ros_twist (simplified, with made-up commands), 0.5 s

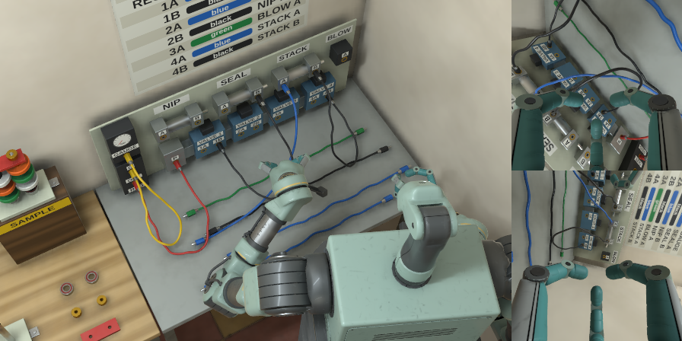R 430 -122 216, 85 50 -18, 32 -21 92, 29, tips 0 -23 132, 20 11 133, -20 11 133. L 500 160 177, 69 -2 -73, -72 -11 -68, 42, tips 0 29 133, 25 -14 133, -25 -15 132. Base. Camera -430 302 1761, 51 -4 -86, -8 -100 -1

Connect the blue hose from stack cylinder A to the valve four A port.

right_twist: {linear: {x: -0.036, y: 0.040, z: 0.074}, angular: {x: 0.09, y: -0.23, z: 0.27}}
right_gripper: {position: 0.030}
right_thumb: {thumb_x: 0.000, thumb_y: 0.000, thumb_z: 0.000}
right_index: {index_x: 0.000, index_y: 0.000, index_z: 0.000}
right_middle: {middle_x: 0.000, middle_y: 0.000, middle_z: 0.000}
left_twist: {linear: {x: -0.051, y: 0.096, z: -0.093}, angular: {x: 0.16, y: 0.57, z: -0.41}}
left_gripper: {position: 0.042}
left_thumb: {thumb_x: 0.000, thumb_y: 0.000, thumb_z: 0.000}
left_index: {index_x: 0.000, index_y: 0.000, index_z: 0.000}
left_middle: {middle_x: 0.000, middle_y: 0.000, middle_z: 0.000}
cmd_vel: {linear: {x: 0.000, y: 0.000}, angular: {z: 0.000}}
